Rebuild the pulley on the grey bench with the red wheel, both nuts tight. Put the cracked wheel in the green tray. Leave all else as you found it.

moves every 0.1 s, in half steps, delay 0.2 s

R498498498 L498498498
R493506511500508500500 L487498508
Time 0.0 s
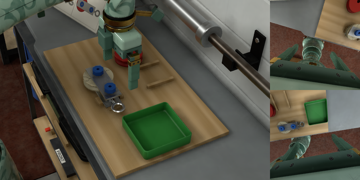C542 R491668450501600500550500413110e454640505 L423680541500600500549500413110e393620606

R486516532500522500500e480536519 L471498524
R484522545500528500500e480562515 L454498545
R490514530500518500500e491548505 L440498559
Re498518500 L450498545
L474498520
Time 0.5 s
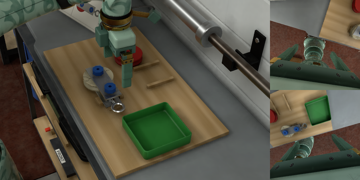C542 R489672457501600500536499407110e451650508 L414680550500600499549499413110e383620615

hold
L500498498
hold
hold
hold
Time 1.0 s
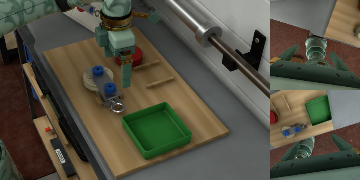C542 R489672456500600500536500407110e451650508 L412680552500600500549500413110e380620617

R495496497 L496496499
hold
hold
hold
hold
R498498498500502500500
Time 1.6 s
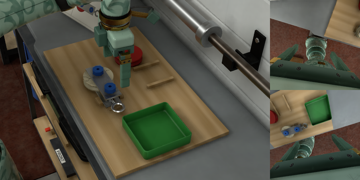C542 R488671456500600500536500407110e451649508 L411680552500600500549500413110e380620617

R497494492496502501500
R496488484492504501500
R492482475486508502500
R491474463478512503500
R488466455472516504500e517524479
R483458452466518505500e519528475
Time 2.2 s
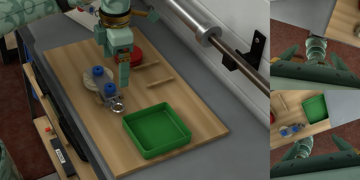C542 R488669453499600494533495406110e452650507 L411680552500600500549500413110e380620617

R479448448460522505500e520530473
R471438450456526506500e522532469
R465430454450528505500
R460420461442532504500
R456412476436536505500e520546457
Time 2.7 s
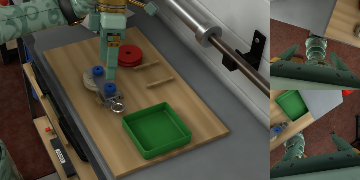C542 R483657441491592463516464408110e457657500 L411680552500600500549500413110e380620617

R451406495432540503500e519548451
R448408515425540500500e515550447
R443412540421542497500e511554446
R441424567416542493500e510554442
R442442593412542490500e505556437
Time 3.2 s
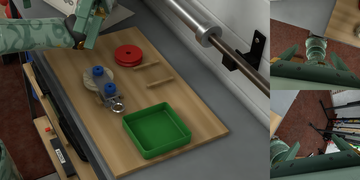C542 R472634437470556422491417444110e462669489 L411680552500600500549500413110e380620617

R445470615409540484500e501554433
R445500631404538481500e496552428
R443534641400538476500e497548420
R436568648392542461500e502534413
R420594640392546434500e515502419
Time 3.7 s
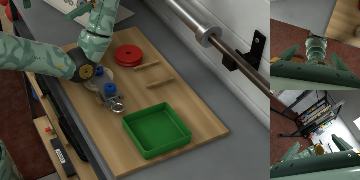C542 R457623463443491418473408529110e463683471 L411680552500600500549500413110e380620617

R404606622404544402500e536458437
R403612600418542376500e552418454
R432622576431542368500e553396462
R479626553444546374500e543392462
R525622537458550383500e533394461
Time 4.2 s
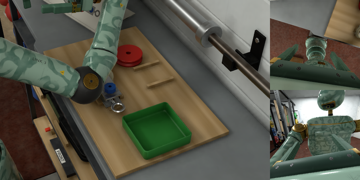C542 R435647498407494464464497593110e469679453 L411680552500600500549500413110e380620617

R560608524469552391500e525402458
R585590513476550400500e515412460
R597568503484548413500e506422459
R600546496494544424500e500430460
R594528491499538434500e497440462
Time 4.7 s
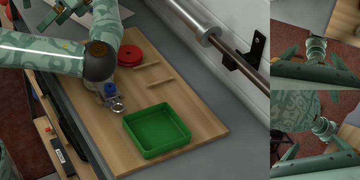C542 R444681507441579488539541583110e477649441 L411680552500600500549500413110e380620617

R585516488500532443500e495450466
R573506488502526453500e494460473
R563500489505520463500e493468477
R545494492504514473500e494474485
R531494494503510481500e496486488
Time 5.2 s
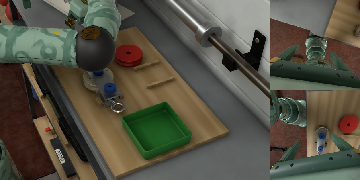C542 R467688504488599498576511564110e476637432 L411680552500600500549500413110e380620617

R516496498503506490500e497492494
Re500500498
R498498498500500498500
hold
hold
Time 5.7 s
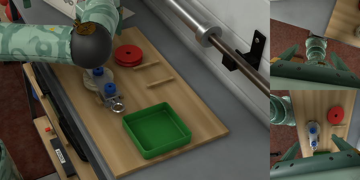C542 R474688503500600500581500558110e475635430 L411680552500600500549500413110e380620617

R497522505500514500460 L477498521
R493546509500526500460 L455498543
R491552511500526500460 L452500547
R493542509502522502474 L459500540
R496524503502514502500 L475498522
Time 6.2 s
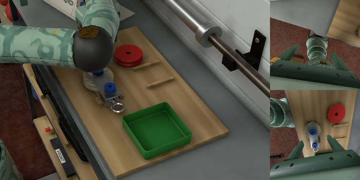C542 R473694504500600499588500548068e476640432 L406680558500600500549500413110e370621623

hold
hold
hold
hold
hold
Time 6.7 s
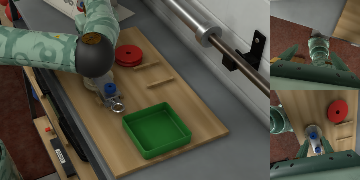C542 R472699505499600500591500541044e476642432 L402680562500600500549500413110e365621625

hold
R495518495500520500500
R493538491500540500500
R490550489502548500500
R491554491502544500500
R495548495500528500500
R498538498500510500500
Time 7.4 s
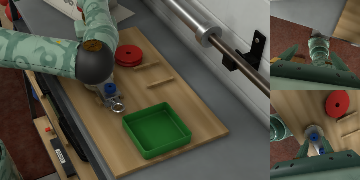C542 R471708503500600500599500514044e475649431 L402680562500600500549500413110e365621625

R498524500
R498510498500500500460
R498502498500500500460
R498500498500500500469
hold
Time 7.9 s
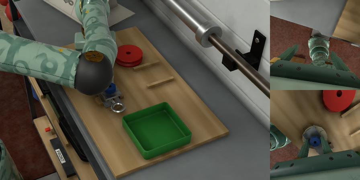C542 R471715503500600500600500505031e475653431 L402680562500600500549500413110e365621625

R498500498500492500500
R498500498500450498500e502484502
R498498498497404496500
R498498498497382496500
R498500500497380494500
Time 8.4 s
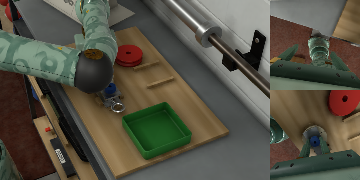C542 R471715503500600500595500530031e475651431 L402680562500600500549500413110e365621625

R498500500497380494500
R498500500497380492500
R498500500497380492500e503470510 L498498500
R498500500497380494500
R498500500497380494500
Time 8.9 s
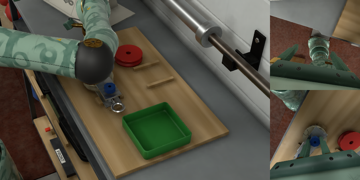C542 R471715503499600500503500600031e476643432 L402680562500600500549500413110e365621625

R498500500499380494500
R496500501499380494500
R496500501499380494500
R498500502497380494500
R498500502497380496500e500476512
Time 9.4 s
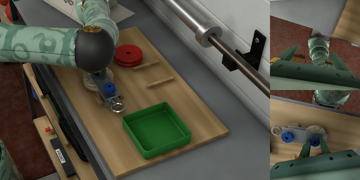C542 R471715503500600500417500556031e476639433 L402680562500600500549500413110e365621625

R498500502499380496500
R496500503499380494500
R496500503499380494500
R496500503499378496500
R496500503499380496500
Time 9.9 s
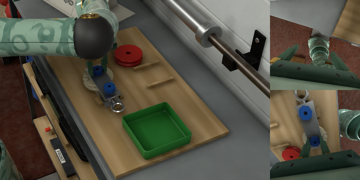C542 R471715503500600499414499450031e476633435 L402680562500600500549500413110e365621625

R496500503501380496500
R496502503502380498500
R497502505500380498500e498478512
R497502505502380498500
R496500503502386498500
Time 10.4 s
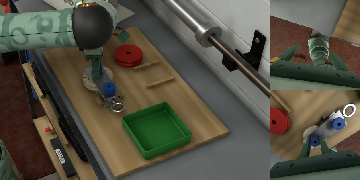C542 R471715502500600498519498402031e475626439 L402680562500600500549500413110e365621625

R496500503504420497500
R496500503504458499500
R496500503504484499500
hold
hold
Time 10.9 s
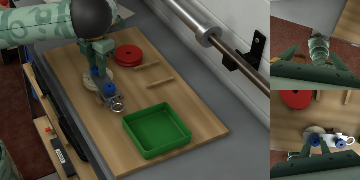C542 R471715502501600498572498431031e475623440 L402680562500600500549500413110e365621625

R498498500500500500500
hold
hold
hold
R498498498500500500500
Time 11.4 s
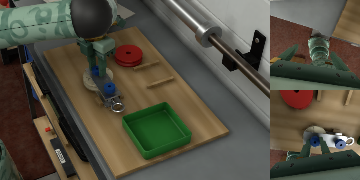C542 R471715502500600498573498431031e475623440 L402680562500600500549500413110e365621625

hold
hold
hold
R496498501504506499512
R496500503506520499500
R496500503506558499500
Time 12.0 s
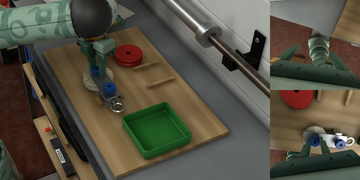C542 R471715502500600498572498431031e475623440 L402680562500600500549500413110e365621625

R498500500504598501500
R500498498503616504500
R500498498503618504500
R500498500503620504500
R500498500503620504500
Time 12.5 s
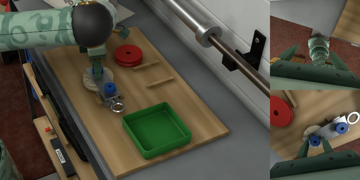C542 R471715503500600500495500400043e475628437 L402680562500600500549500413110e365621625

R500498498502618502500e501512496
R498498498502620502500
R498498498504620501500
R500498498505620503500
R500498498503620504500
